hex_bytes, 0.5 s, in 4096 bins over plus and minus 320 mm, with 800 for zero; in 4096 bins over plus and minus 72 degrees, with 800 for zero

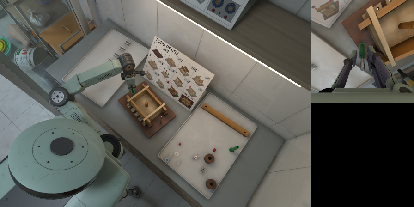R -135 1091 582, 0 100 0, 15 0 -99, 28. Base. Camera 1212, 1 92 39, 100 -1 0

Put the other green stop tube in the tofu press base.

8D58AE5D2800800800AAB800800800
